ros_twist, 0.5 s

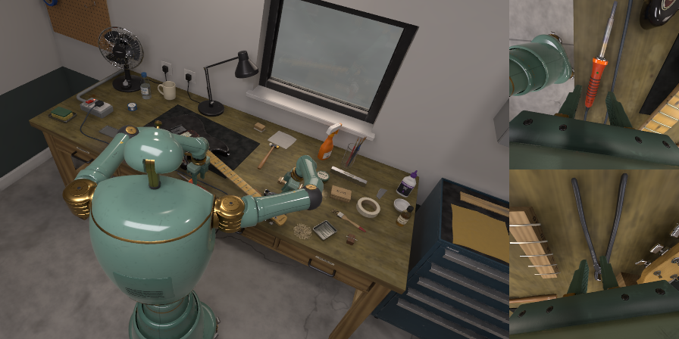R 464 -489 45, 4 33 -94, -99 17 2, 21. L 459 -71 67, 0 0 -100, 86 -52 0, 44. Base. Camera -635 -251 1225, 72 -5 -69, 4 -99 12

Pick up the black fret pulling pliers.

right_twist: {linear: {x: -0.002, y: 0.002, z: -0.065}, angular: {x: 0.00, y: 0.00, z: 0.02}}
right_gripper: {position: 0.021}
left_twist: {linear: {x: 0.000, y: -0.003, z: -0.080}, angular: {x: 0.00, y: 0.00, z: 0.00}}
left_gripper: {position: 0.044}
cmd_vel: {linear: {x: 0.000, y: 0.000}, angular: {z: 0.000}}
